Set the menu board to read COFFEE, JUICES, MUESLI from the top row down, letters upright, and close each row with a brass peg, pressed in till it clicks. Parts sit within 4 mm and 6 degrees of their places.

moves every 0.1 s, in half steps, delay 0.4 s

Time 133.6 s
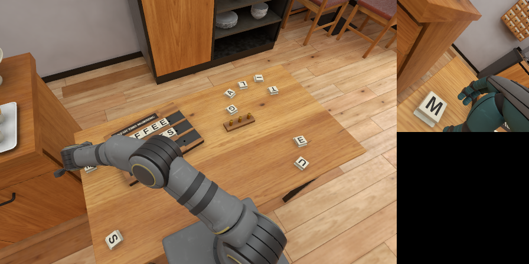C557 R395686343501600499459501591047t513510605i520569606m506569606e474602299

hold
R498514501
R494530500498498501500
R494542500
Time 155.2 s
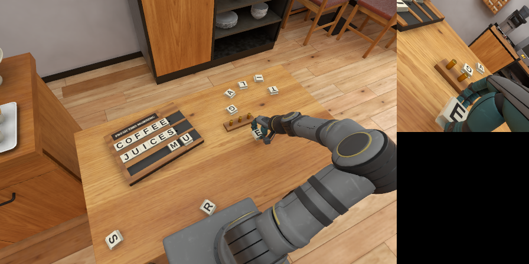C557 R555684371500600500459500591031t513516605i520559606m506559606e567583291

R363498510500488500500
R361500511500490500500
R362500508500490500500
R365500510500490500500
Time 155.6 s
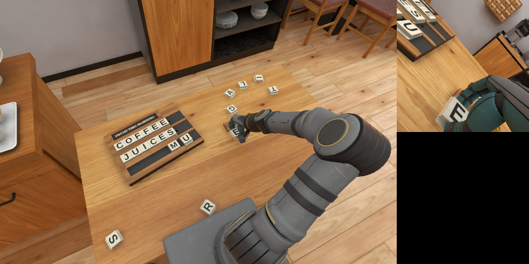C557 R532684372500600500453500588031t513516605i520559606m506559606e559581298

R387502509500492500500
R416504506502494499500
R451504503
hold
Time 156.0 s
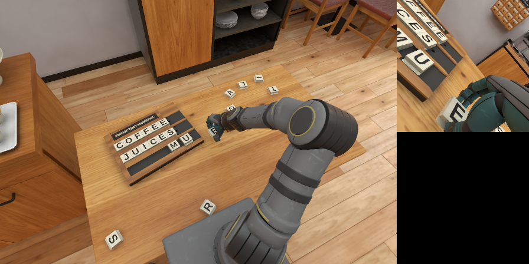C557 R510684373500600500448500585031t513516605i520559606m506559606e548579305

hold
hold
hold
hold
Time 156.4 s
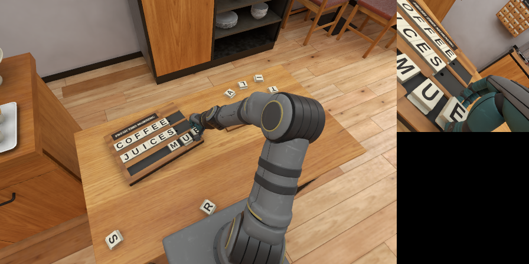C557 R494685374500600500444500583031t513516605i520559606m506559606e537579309

hold
R502500499
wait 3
R500512500500498500500
R499522503503498501500
R499526503
R499522503
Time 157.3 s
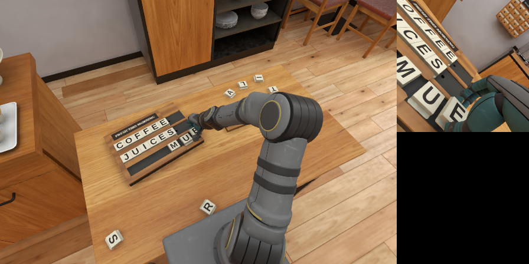C557 R493685374500600500444500583031t513516605i520559606m506559606e537579310

R497516499
R492510496
R481506487
R465502477
